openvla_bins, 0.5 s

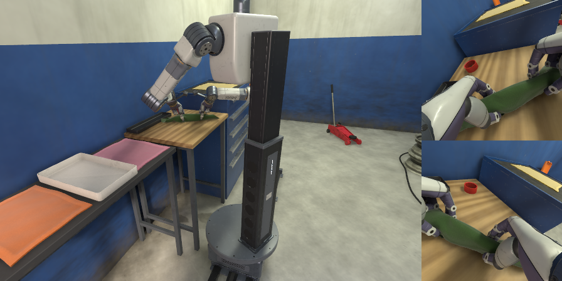R -67 -167 1529, -27 88 38, -8 -42 91, 22, tips 14 23 125, 24 60 126, 6 61 126, -10 43 56, -22 42 51. L -192 -157 1522, 31 85 42, 9 42 -90, 21, tips 14 -24 125, 25 -60 126, 6 -60 126, -10 -43 56, -22 -42 51. Base. Camera 1343, -3 -91 -41

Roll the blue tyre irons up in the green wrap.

128 129 129 128 128 128 200 127 90 132 129 162 131 129 162 131 128 126 135 128 126 134 128 129 128 128 128 128 138 127 156 133 129 102 130 129 103 131 128 130 135 128 129 133 128 128 128
